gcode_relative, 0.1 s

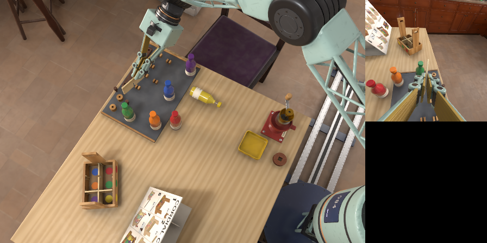R 1024 -40 234, 17 66 -73, 97 -23 2, 3. Base. Camera 585 357 1276, 17 -28 -94, -86 -51 0

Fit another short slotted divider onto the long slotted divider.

G91 G1 X-10.5 Y18.7 Z6.3 A0.1 B-0.1 C-2.1 S0.0
